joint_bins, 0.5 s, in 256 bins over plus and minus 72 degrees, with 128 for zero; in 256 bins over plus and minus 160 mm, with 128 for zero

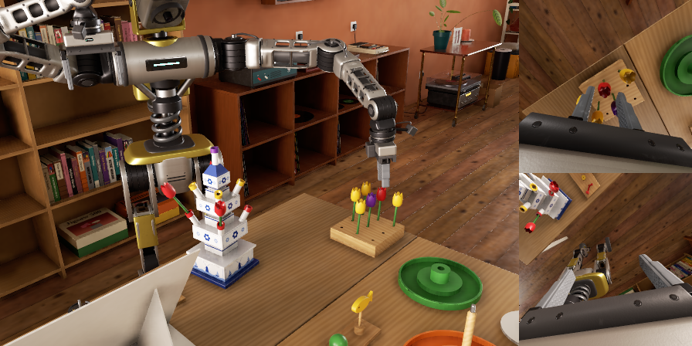R joints 129 59 -81 131 -45 106 -99, 240 -200 1237, 0 0 -100, 0 -100 0, 110. L joints 90 68 -111 71 92 -68 73, 456 522 927, 4 8 -100, 94 -34 1, 38. Torso joints 487. Base. Camera 1525 -210 1505, -87 29 -40, 33 94 -3

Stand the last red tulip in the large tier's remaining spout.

128 128 128 128 128 128 128 255 116 123 128 122 130 139 128 87 128 128 128 128
